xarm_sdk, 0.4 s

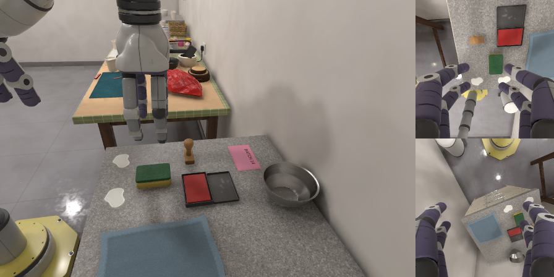R 715 -206 1176, 0 0 -100, -6 100 0, 202, tips 30 -117 235, 29 116 235, -29 116 235, -29 -116 235. L 859 106 1038, -2 1 -100, 38 -93 -1, 93, tips 29 65 235, 29 -54 235, -29 -54 235, -29 54 235. Camera 1126 -365 1352, -19 80 -57, 97 26 4
right.set_servo_cartesian([715.2, -206.1, 1175.7, -179.9, -0.1, -176.4])
right.set_gripper_position(850)
right.move_thumb(29.5, -116.6, 234.7)
right.move_index(29.5, 116.4, 234.7)
right.move_middle(-29.5, 116.4, 234.7)
right.move_ring(-29.5, -116.4, 234.7)
left.set_servo_cartesian([858.7, 105.5, 1038.4, -179.3, 0.7, 22.0])
left.set_gripper_position(393)
left.move_thumb(29.5, 64.9, 235.0)
left.move_index(29.5, -54.0, 234.9)
left.move_middle(-29.5, -54.3, 234.8)
left.move_ring(-29.5, 54.3, 234.8)

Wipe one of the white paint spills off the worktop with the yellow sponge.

right.set_servo_cartesian([715.5, -205.6, 1175.4, -180.0, 0.0, -176.4])
left.set_servo_cartesian([875.2, 63.0, 994.4, -179.9, -0.1, 25.1])
left.set_gripper_position(277)
left.move_thumb(29.5, 46.8, 233.0)
left.move_index(29.5, -33.8, 230.9)
left.move_middle(-29.5, -34.3, 230.9)
left.move_ring(-29.5, 34.4, 230.9)
